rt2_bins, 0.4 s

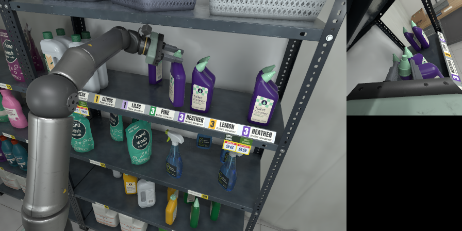R 611 -168 996, 42 -86 -28, -80 -21 -56, 29. Base. Camera -143 -398 1240, 80 26 -54, 33 -94 3

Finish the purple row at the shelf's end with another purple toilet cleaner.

0 107 84 137 127 130 134 255 128 128 128
